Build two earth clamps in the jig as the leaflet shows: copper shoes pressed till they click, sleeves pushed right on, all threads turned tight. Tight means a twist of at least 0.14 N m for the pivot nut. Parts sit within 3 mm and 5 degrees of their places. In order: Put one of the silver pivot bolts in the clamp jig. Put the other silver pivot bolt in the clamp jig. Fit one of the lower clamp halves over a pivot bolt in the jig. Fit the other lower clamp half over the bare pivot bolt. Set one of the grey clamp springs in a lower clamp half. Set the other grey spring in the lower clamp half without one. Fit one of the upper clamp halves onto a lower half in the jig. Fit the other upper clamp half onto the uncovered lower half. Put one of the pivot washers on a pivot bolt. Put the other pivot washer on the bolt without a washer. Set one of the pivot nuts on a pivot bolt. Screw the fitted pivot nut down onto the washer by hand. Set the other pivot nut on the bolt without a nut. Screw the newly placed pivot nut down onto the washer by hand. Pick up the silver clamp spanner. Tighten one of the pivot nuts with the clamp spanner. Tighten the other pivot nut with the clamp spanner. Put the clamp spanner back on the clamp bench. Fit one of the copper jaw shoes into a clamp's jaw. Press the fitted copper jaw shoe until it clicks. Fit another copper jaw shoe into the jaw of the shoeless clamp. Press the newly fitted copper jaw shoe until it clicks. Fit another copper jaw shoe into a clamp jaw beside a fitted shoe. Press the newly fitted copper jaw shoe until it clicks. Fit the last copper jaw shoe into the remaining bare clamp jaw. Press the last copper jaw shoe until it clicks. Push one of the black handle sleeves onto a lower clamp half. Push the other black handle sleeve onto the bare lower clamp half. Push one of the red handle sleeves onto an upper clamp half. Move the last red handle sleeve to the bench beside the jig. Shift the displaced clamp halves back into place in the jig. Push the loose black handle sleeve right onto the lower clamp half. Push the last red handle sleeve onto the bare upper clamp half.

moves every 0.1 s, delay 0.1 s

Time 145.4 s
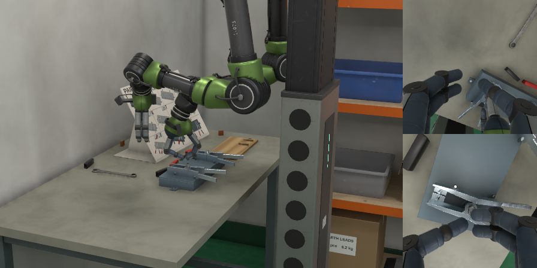C516 R485669744520598505597480516003t500489630i512510631m488510630e565598787 L453643729500600500502500600022t500521646i512481647m488481646e529597673

R501503500
hold
hold
hold
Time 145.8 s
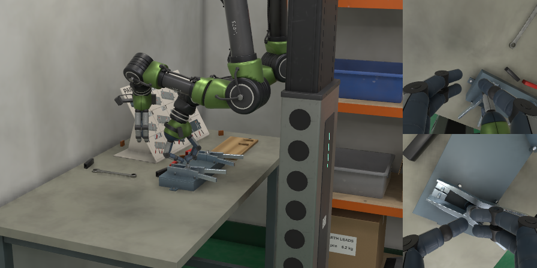C516 R485670744520598505595480523003t500489630i512510631m488510630e565598787 L453643729500600500502500600022t500521646i512481647m488481646e529597673

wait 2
R501506500
R501511500500504500500
R501511502500524499500
R501506504500548499500
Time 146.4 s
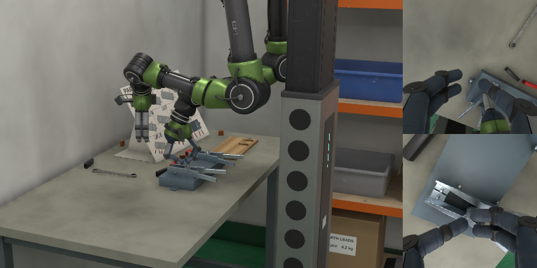C516 R485673744520598504596480520003t500489630i512510631m488510630e565598786 L453643729500600500502500600022t500521646i512481647m488481646e529597673

R502503506500565500500i500501500
R503502506501572500500m500501502
R503502505501574501500
R504501505501575500500m500502503
